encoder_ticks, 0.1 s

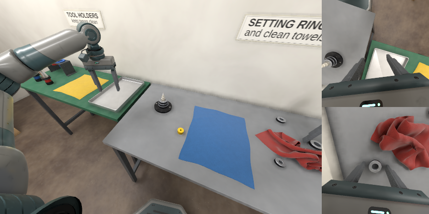R joints 89 75 -95 73 -88 85 -159, 552 -688 839, 0 0 -100, 40 92 0, 77. L joints 97 57 -81 97 96 -105 55, 596 390 999, 0 0 -100, -24 97 0, 85. Torso joints 618. Base. Camera 136 14 1348, 72 14 -68, 18 -98 0
3064,2897,972,2874,1042,3014,243,77,3154,2696,1131,3157,3139,857,2675,85,618,0,0,2048

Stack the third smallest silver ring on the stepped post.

3064,2897,972,2874,1042,3014,242,37,3154,2696,1131,3157,3139,857,2675,85,618,0,0,2048
